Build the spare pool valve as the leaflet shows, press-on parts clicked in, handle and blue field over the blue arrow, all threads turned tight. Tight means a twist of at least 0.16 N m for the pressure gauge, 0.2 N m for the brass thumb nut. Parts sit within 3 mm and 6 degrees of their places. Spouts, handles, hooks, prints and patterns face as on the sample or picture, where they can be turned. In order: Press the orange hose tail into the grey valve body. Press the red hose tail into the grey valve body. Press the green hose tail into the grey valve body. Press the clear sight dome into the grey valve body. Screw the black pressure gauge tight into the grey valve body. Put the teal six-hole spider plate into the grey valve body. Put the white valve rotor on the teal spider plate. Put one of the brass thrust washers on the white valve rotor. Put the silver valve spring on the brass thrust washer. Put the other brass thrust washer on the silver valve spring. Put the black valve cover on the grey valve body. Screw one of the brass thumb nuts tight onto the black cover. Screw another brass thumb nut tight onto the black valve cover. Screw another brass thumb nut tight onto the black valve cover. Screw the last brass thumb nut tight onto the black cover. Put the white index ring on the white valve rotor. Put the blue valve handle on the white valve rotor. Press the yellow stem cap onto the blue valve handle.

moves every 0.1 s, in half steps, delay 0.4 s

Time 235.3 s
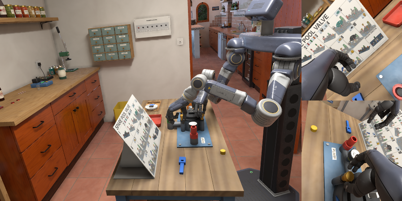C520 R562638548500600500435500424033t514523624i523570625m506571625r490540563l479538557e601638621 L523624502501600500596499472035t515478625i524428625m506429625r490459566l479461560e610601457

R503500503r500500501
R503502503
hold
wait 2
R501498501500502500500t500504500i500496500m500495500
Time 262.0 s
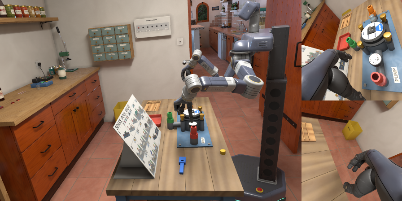C520 R561623686500600500446500584035t515522624i524572626m506572625r491540566l478539560e627629666 L532623507500600500546500411096t515512623i523394624m506394626r490460566l479461559e613586503

L476562419499438501500
L483596450497440500500
L492612476497448500500e527558508
L498610496499458501500e529556510
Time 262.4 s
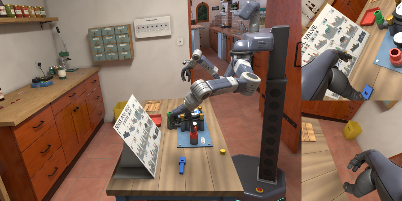C520 R561623686500600500446500584035t515522624i524572626m506572625r491540566l478539560e628629666 L525626481499600501581501441096t515512623i523394624m506394626r490460566l479461559e608583504

L502590504499474501500
L500562506
L502532504499498501500
hold
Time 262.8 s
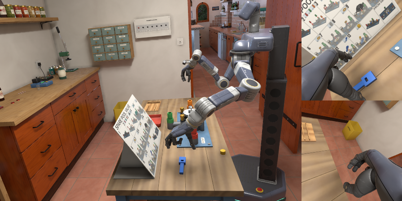C520 R561623686500600500446500584035t515522624i524572626m506572625r491540566l478539560e627629666 L523649474500600500597500477096t515512623i523394624m506394626r490460566l479461559e612594506

hold
hold
hold
hold
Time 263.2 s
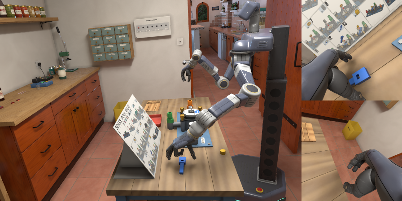C520 R561623686500600500446500584035t515522624i524572626m506572625r491540566l478539560e627629666 L522658474499600500598501482096t515512623i523394624m506394626r490460566l479461559e613599507

L500498503
hold
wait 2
L504500501t500492501i500511501m500508499
L504502501t500488501i500515501m500512499
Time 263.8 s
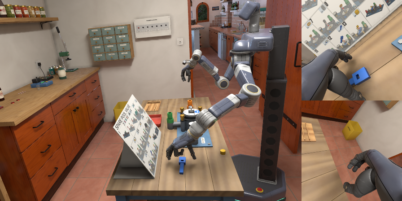C520 R561623686500600500446500584035t515522624i524572626m506572625r491540566l478539560e627629666 L522658474499600500598501481096t515512623i523394624m506394626r490460566l479461559e613599507

L504504501t500488501i500514501m500512500
L503504503t500487500i500511500m500513500
L503504503t500488500i500512500m500513501
L504502501t500488500i500510500m500512500
L504504501t500489500i500510500m500512500
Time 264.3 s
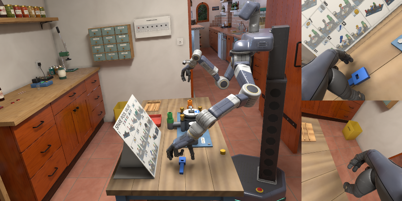C520 R561623686500600500446500584035t515522624i524572626m506572625r491540566l478539560e627629666 L522658474499600500598501481080t515501624i523408625m506405625r490460566l479461559e613600508

L503504500t500491500i500505500m500505500
L503504500t500497500i500504500m500505500
L503504503t500497500
L503504503t500499500i500502500
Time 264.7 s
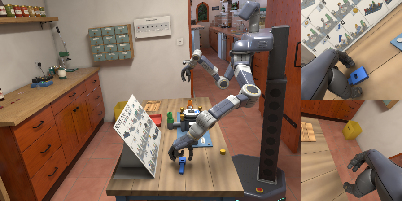C520 R561623686500600500446500584035t515522624i524572626m506572625r491540566l478539560e627629666 L523660475499600500598501481052t515487624i523421626m506420625r490460566l479461559e613600508

L503504500t501493499i500505499m500504499r500500498l500500499
L501504501t500498500i500501500m500501500r500501500l500501500
L503504503t500500501i500499500r500500501l500500501
L503504503t500502500r500500501l500500501
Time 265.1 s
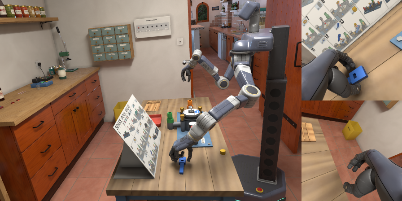C520 R561623686500600500446500584035t515522624i524572626m506572625r491540566l478539560e627629666 L523661475499600500598501481042t515482624i523425626m506425625r490460566l479461559e613601508

Lt500501500
L501500501
hold
hold
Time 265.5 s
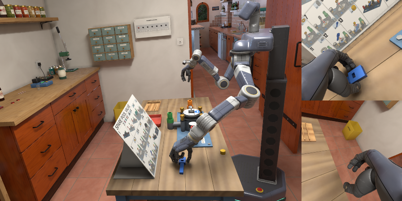C520 R561623686500600500446500584035t515522624i524572626m506572625r491540566l478539560e627629666 L523663475499600500598501481040t515481625i523426625m506426625r490460566l479461560e612602509

hold
L504498501t500495500i500505500m500505500
hold
Lt500495500i500505500m500505500
Lt500496500i500505500m500505500
Lt500496500i500505500m500505500
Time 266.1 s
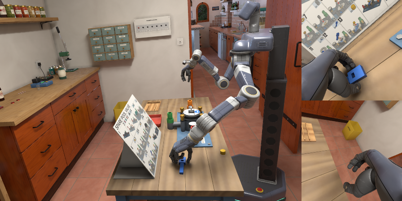C520 R561623686500600500446500584035t515522624i524572626m506572625r491540566l478539560e627629666 L523663475499600500598501481040t515481624i523426625m506426625r490460566l479461560e612602509

Lt500499500i500501500m500501500
Lt500491498i500503499m500503499r500500499l500500499
Lt501481495i499507498m500507497r500500497l501500497
Lt502476493i499511497m500510496
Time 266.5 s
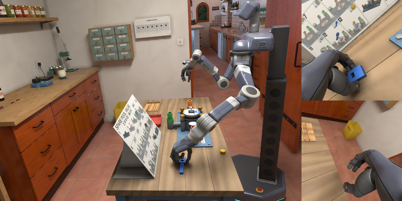C520 R561623686500600500446500584035t515522624i524572626m506572625r491540566l478539560e627629666 L523663475499600500598501481029t515476625i523432626m506432626r490460566l479461560e612602509

Lt502478493r500500497l501499497
Lt502477493i499513497m500512496r500500497l501500497
Ll501500498
Lr500500497l500500498
hold
Lr500499497l500500498
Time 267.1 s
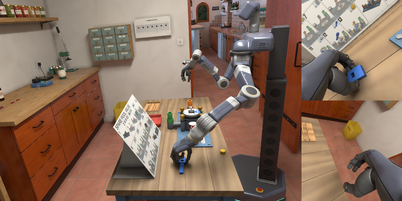C520 R561623686500600500446500584035t515522624i524572626m506572625r491540566l478539560e627629666 L523663475499600500598501481026t515474624i524432625m506432625r490460563l479460556e612602509

L501486501
L501464501r500499498l500499498
L503436500497494500500e517472483
L504408501499486501500e528460477
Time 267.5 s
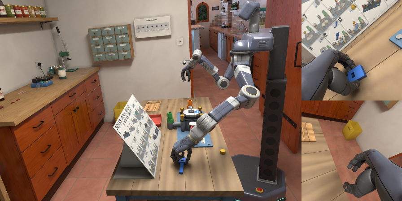C520 R561623686500600500446500584035t515522624i524572626m506572625r491540566l478539560e627629666 L523663475499600500598501481026t515474624i524433626m507432625r490460559l479460554e612602509

L503390503500476500500t503477493r499499499l500499499e530452478
L503384503501464499500e527460484
L504388514503458500500e514504499
L509396529501456501500r500499499e501536511
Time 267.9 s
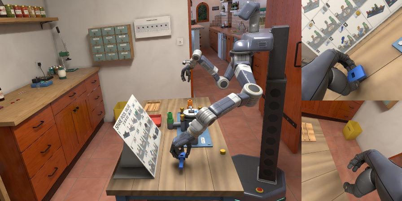C520 R561623686500600500446500584035t515522624i524572626m506572625r491540566l478539560e627629666 L523650475499600499599501486026t515474624i524433626m507432626r490459557l478460552e617596506

L515414549500454500500e497542516
L526444576500452500500e493560526
L533472602500450500500e481582542
L536488613500450500500e465590557
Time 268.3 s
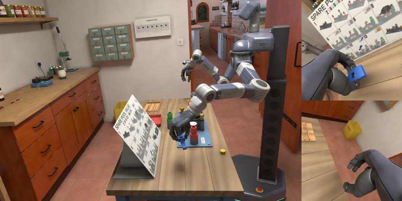C520 R561623686500600500446500584035t515522624i524572626m506572625r491540566l478539560e627629666 L523626478499600499599501516026t516474624i524433626m507433625r490458556l478459551e621595505

L535498614501450499500e450584565
L536504616504450498500e451560555
L534504609503454497500
L529502585501464499500
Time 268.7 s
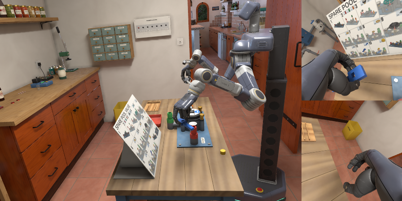C520 R561623686500600500446500584035t515522624i524572626m506572625r491540566l478539560e627629666 L529618497498600498586502550026t516474624i524433626m507433625r490458556l478459551e617611513

L521500570501474499500e475490501
L516498566501476499500e489436452
L518498567501474499500e495370412
L525502568503472497500e481332416
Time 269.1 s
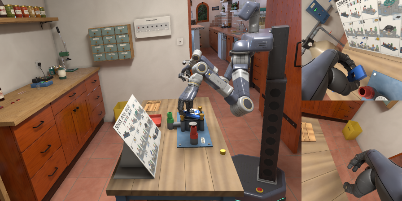C520 R561623686500600500446500584035t515522624i524572626m506572625r491540566l478539560e627629666 L536618519498600498564503576026t516474624i524433626m507433625r490458556l478459551e609620522

L528504571503470497500e456330450
L529502582503464497500e426336490
Re499498501 L531500597504458498500e402340528
L533504604503458500500e396368557
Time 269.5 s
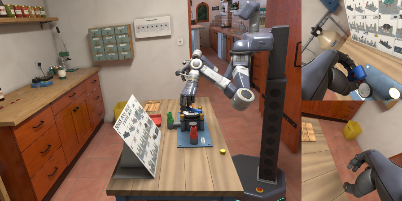C520 R561623686500600500446500584035t515522624i524572626m506572625r491540566l478539560e627629666 L540618534498600498548502587026t516474624i524433626m507433625r490458556l478459551e606597508

L533514602501466499500e401412575
L527526583503476497500e422452570
L518538546503488497500e456476544
L508538512e483488519
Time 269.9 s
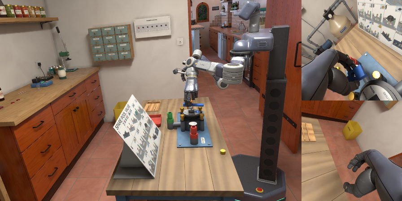C520 R561623686500600500446500584035t515522624i524572626m506572625r491540566l478539560e627629666 L546619553498600498521502598026t516474624i524433626m507433625r490458556l478459551e587564512

L504520501503498500500e495494509
hold
L502498504
hold
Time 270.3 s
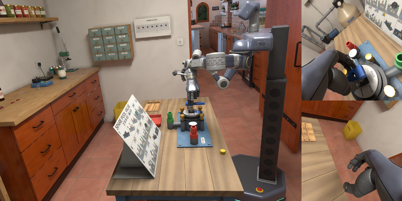C520 R561623686500600500446500584035t515522624i524572626m506572625r491540566l478539560e627629666 L549627564500600498510502599026t516474624i524433626m507433625r490458556l478459551e576557522

hold
L506500500497500497500t504477493i498512496r500499500e495494506
L507502498e495486509
L506502500497500497500
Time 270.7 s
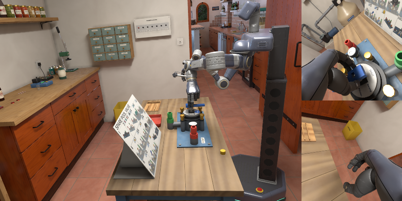C520 R561623686500600500446500584035t515522624i524572626m506572625r491540566l478539560e627629666 L549627564499600499509501600026t516474624i524433626m507433625r490458556l478459551e576556522

L504502501
L503508500
L503516500
L503522503e492506506
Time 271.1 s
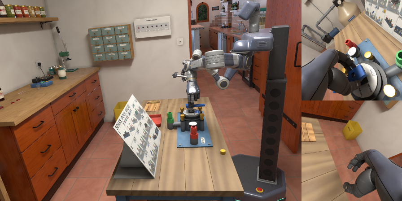C520 R561623686500600500446500584035t515522624i524572626m506572625r491540566l478539560e627629666 L550628564501600498509502600026t518474624i524433625m507433625r490457556l478459551e575554524

L501524501t501477493e492498509
L501520501e492496509
L501516501e493494507
L503508500e497494503
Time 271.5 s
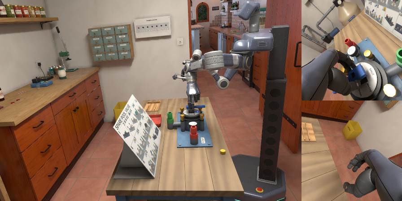C520 R561623686500600500446500584035t515522624i524572626m506572625r491540566l478539560e627629666 L550631564502600497509502600026t518474624i524433625m507433625r490457556l478459551e574556524

Le500496500
hold
hold
Lt500488497i499506499m499505498
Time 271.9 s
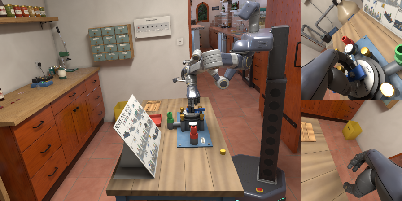C520 R561623686500600500446500584035t515522624i524572626m506572625r491540566l478539560e627629666 L550635564501600497509502600026t517475624i524433625m507433625r490457556l478459551e573555526

Lt501500500i500501500m500501500
Lt500501500i500498500m500499500
Lt500502500i500497500m500497500
Lt500503500i500496500m500496500
Lt499506500i500494500m500493500r500501502l500501501
Lt499504500i500496500r500500504l501503503
Lt499502500r500501504l501502505
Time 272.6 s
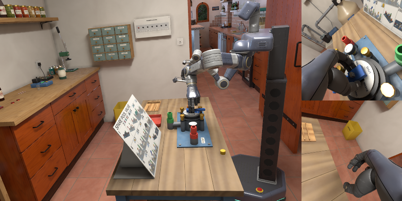C520 R561623686500600500446500584035t515522624i524572626m506572625r491540566l478539560e627629666 L550635564502600497509502600030t517477625i524431626m507432626r490457556l478459551e573555526

Lt499500500m500499500
Lr500503504l500500502
Lt499500500r500502505l500500502
hold
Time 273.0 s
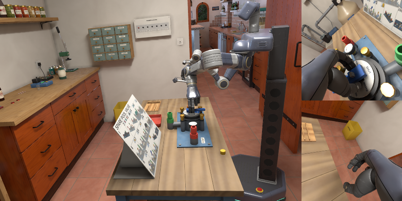C520 R561623686500600500446500584035t515522624i524572626m506572625r491540566l478539560e627629666 L550635564502600497509502600041t516481625i524426626m507425626r490457559l478461553e573555526

L501486501
L503466503r500500501l501500502e508502488
L502456504500510500500r500500501e513504482
L500460508500530500500e515502484
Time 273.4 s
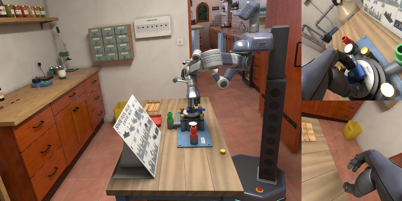C520 R561623686500600500446500584035t515522624i524572626m506572625r491540566l478539560e627629666 L550635564502600497509502600041t515481625i524426626m507425626r490460564l478461557e573555526

L498468511500546500500l500500501e517502481
L498478511500554500500e522496482
L498486511501556499500e528500474
L498488511503558500500
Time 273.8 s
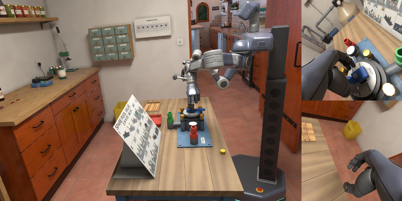C520 R561623686500600500446500584035t515522624i524572626m506572625r491540566l478539560e627629666 L549628564502600498516502599041t515481625i524426626m507425626r490460566l479461559e576555523

L499488513501558501500
L499486513500558500500e544498469
L499486513501558499500
L498488511503558500500
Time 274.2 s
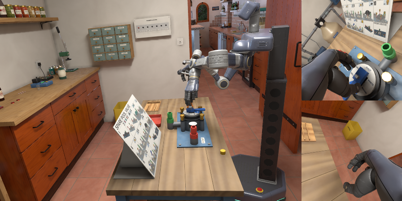C520 R561623686500600500446500584035t515522624i524572626m506572625r491540566l478539560e627629666 L548624567502600498554501584041t515481625i524426626m507425626r490460566l479461559e583554517

L498488511501560501500
L498488511501560501500e569498471
L498488511501558501500
L499488513503554500500
